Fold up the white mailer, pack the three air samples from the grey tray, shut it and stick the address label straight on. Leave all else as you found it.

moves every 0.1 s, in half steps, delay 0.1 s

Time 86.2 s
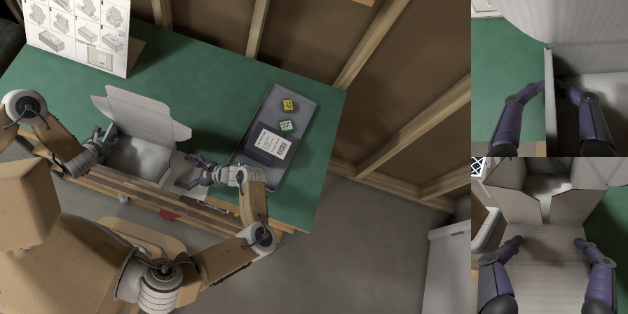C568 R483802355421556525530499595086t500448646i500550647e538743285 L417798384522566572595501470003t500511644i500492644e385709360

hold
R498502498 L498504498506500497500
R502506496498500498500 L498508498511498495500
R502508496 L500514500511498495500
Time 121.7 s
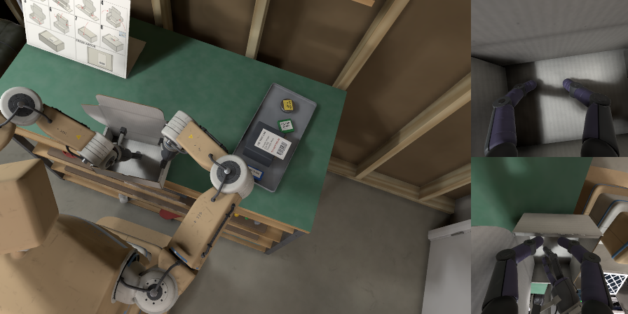C568 R468782361475596508478502402023t500482645i500521647e519697316 L434801371513589543595500470044t500531646i500470647e387705359

R493470493501482492500t500477502i500511499e481468504 L491446489496492499500
R476468497511454481500i500510500 L488414486496490499500t500499499i500500499e493432495
R460482499521424466500t500502499i500503500 L480402481498490502500t500498499e492412487
R453496502525410461500t500508499 L461416487498490502500t500498499i500501499e477420493
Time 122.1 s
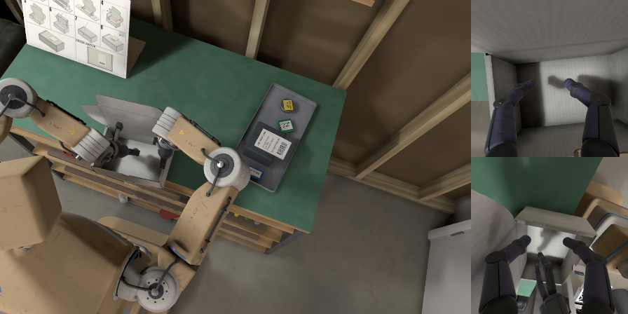C568 R466778360483598507503508400055t500460647i500531646e514691317 L432789369511590541597499475047t500532647i500469648e386697359

R455498504526408459500t500508499 L440434498498492502500i500501499e458428501
R457500505526408459500i500499500 L420460510e435450516
R457500505526408459500t500502499 L405478516498498498500e414470527
R457500503525408461500 L402486522492492483500
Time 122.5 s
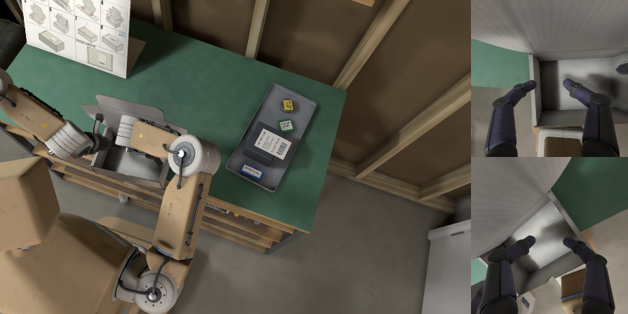C568 R457778362504598522569513429046t500468646i500531647e496683321 L419777370510591541598499479044t500531646i500470647e377682359

R459506503525414463500 L411488521484486466500
R471538502517440474500e462528513 L427492519478482449500e280554532
R486568500510466485500e487566524 L439494518476478436500
R496584498505486495500e505590527 L445496519473476430500
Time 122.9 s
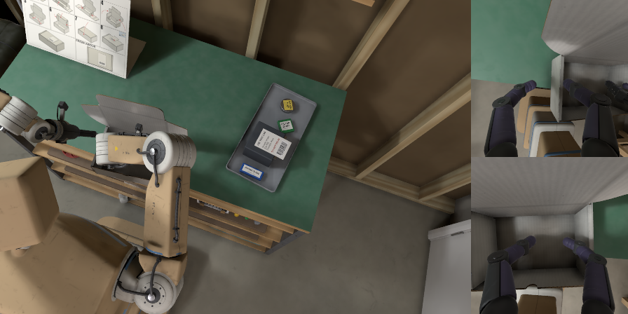C568 R450784363509591539597501475045t500469646i500530647e482683323 L402775374533589532595468491044t500531646i500470646e341685367

R499584496e509594521 L449492520473476430500
R503568494e512584514 L453492518476478434500
R505550495 L457492519480478439500
R504526497 L472494513489486460500
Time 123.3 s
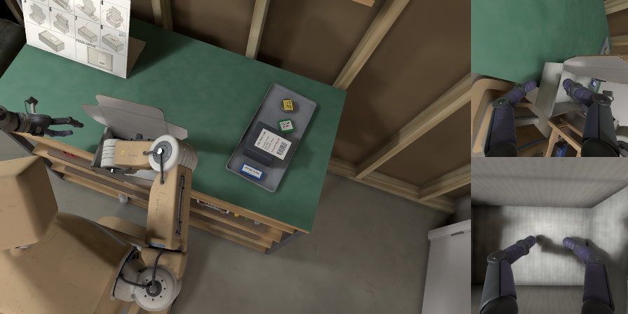C568 R449799363509591541598499479045t500469646i500530647e483701327 L393774377564573526572432514044t500531646i500470646e296706351

hold
Rt500503500i500494499 L502500502499500496500
Rt500507499i500488498
Rt500512498i500481496 L500498498
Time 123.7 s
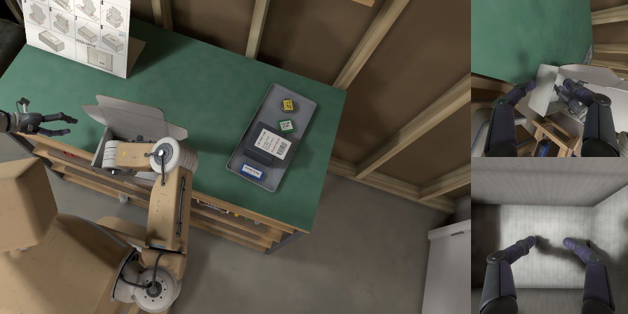C568 R449801363509590542598500479044t500469645i500531646e484703328 L389773379574562527558421522044t500531646i500470646e288711342

Rt500513497i500481495 L500496500500500498500t500496500i500503500
Rt500497501i500508502 L504496519504504486500t500497500i500502500
R509510495498500498500t500493503i500515504 L504498547510508473500t500489497i500516496
Rt500490504 L506500559510508473500t500495500i500505500
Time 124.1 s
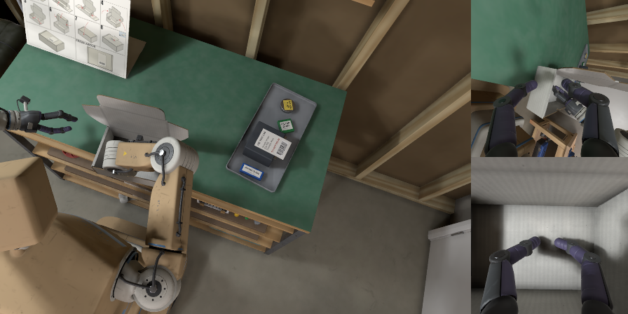C568 R449801364508590542598501479022t500477643i500516643e484704328 L389773381577558526555419520040t500528646i500472646e288712342

Rt500490504i500511503 L505498537506504485500t500496501i500503501
Rt500490503i500511503 Lt500498501i500500502
R500498498500500500500t500489503i500511503 L501498496500500500500t500490497i500516495
Rt500488503i500512503 Lt500478491i500533485
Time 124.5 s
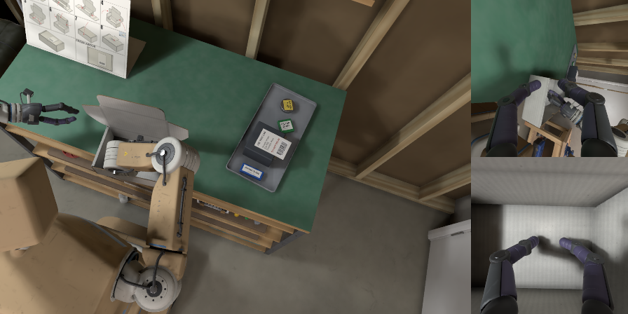C568 R449801363508590542598501480035t500474645i500525645e485703328 L390773389584547525545412515025t500521646i500479646e289714343

Rt500491502i500510502 Lt500472486i500539477
Rt500498500i500508501 Lt500480490i500526484
R502502496t500500499 Lt500484491i500520487
Rt500501499 Lt500514505i500481508
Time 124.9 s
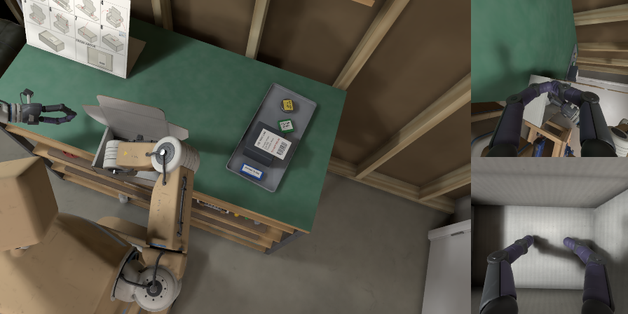C568 R449800364508590542598501480050t500465647i500531647e485703328 L390773389584547525545412515000t500508641i500498639e289714343

R505506495t500502499 L505496511502500498500i500480507
R507514493498502500500t500503499 L513496538505502491500t500513504
R509518491t500504500 L529498544506504487500t500505501i500491502
R507518491496502499500t500505500i500505502 L546498516
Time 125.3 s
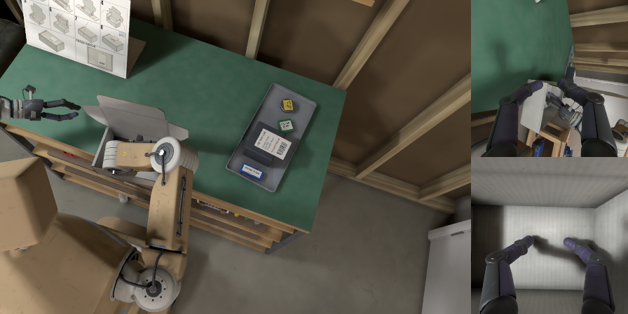C568 R449801364508590543598500480049t500465646i500531646e484703328 L392773395587543525541410513025t500522646i500480646e291715345

L548496484502500498500i500500501
Rt500506500 L525496463t500499500
R507518491t500507500i500504503 L504498456i500501500
Rt500508500 L497498457
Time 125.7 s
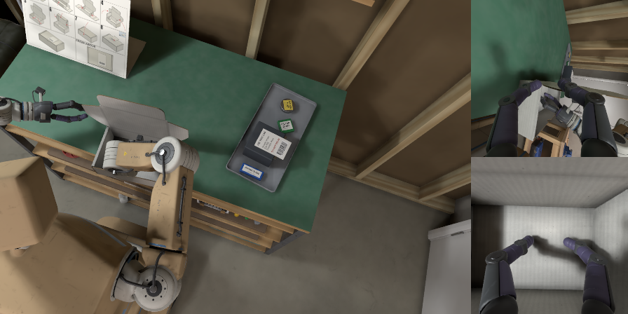C568 R449801364508590543598501480049t500465646i500531646e485703328 L399773392588541525540409511026t500522646i500479647e295717349

Rt500509499 L499498462t500499500
Rt500509499 L502500468
Rt500509499i500504502 L504500470
Rt500507499i500504502 L504500470
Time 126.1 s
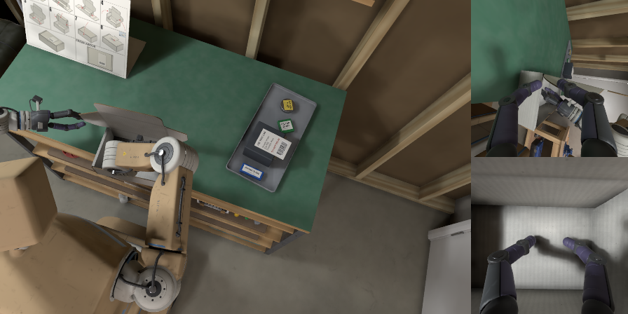C568 R449800364509590542598500479045t500469646i500530647e484703328 L398773384588541525540409511024t500520646i500480647e292717346

L506500472
L508500473
L510500471
L512500471
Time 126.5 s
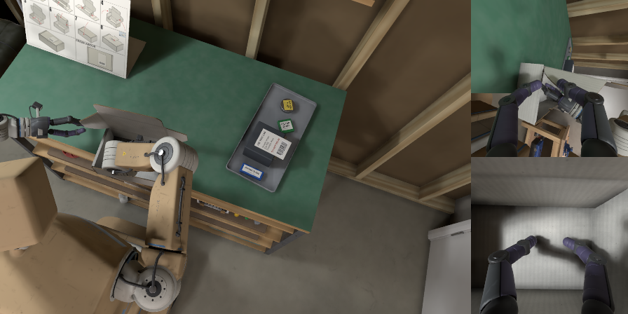C568 R449801364509590542598500479043t500470646i500530646e484703328 L399774379588541525539409511024t500520646i500480647e291718345

L516498472
Rt500505500 L522496471
L532494470e518504518
Rt500504500 L542490473
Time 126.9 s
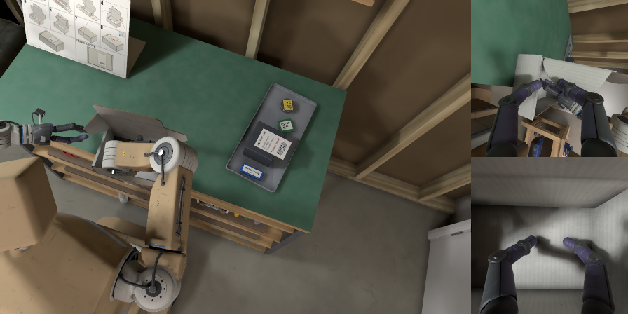C568 R449801364509590542598500479043t500470646i500530646e484703328 L402774374588541525540409511024t500520646i500480647e292719346

L553486481
L561482494
L563480510
L564484522
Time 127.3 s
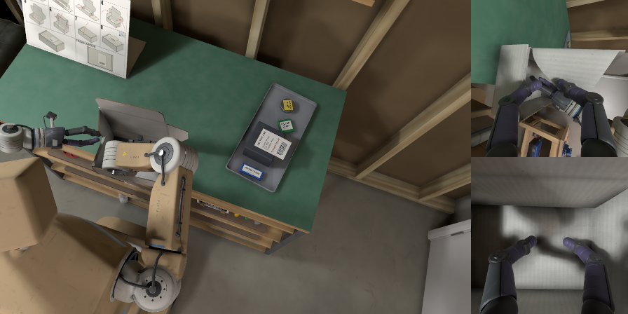C568 R449800364509590543598500479043t500471646i500530647e484703328 L414772371588541525540409511023t500519646i500480647e300721353

Rt500503499i500503502 L558488532t500503501
L551492539
Rt500503500 L539496543e543488526
L528498546t500503501e532490518
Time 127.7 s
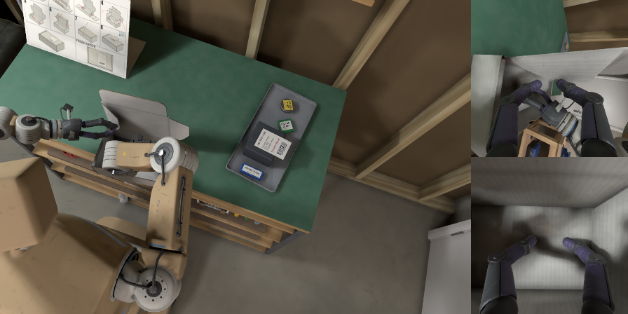C568 R449801364509590542598500479043t500470646i500530646e484703328 L424770377588541525539409511023t500519646i500480647e310721361

L517498537e519494511
Rt500503500i500504502 L508498517e508502503
Lt500503500e500502500
hold
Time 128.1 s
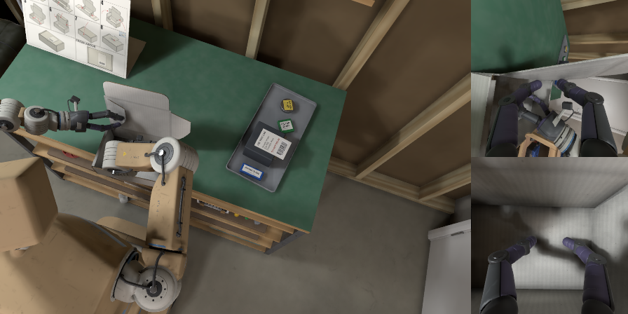C568 R449801364509590542598500479043t500470646i500530646e484703328 L428770384588541525539409511024t500520646i500480647e315719363

hold
hold
Lt500501501
Rt500502500
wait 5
Lt500500501
hold
hold
Rt500501500i500505502 Lt500501500
Lt500500499
L494500487
L474500464
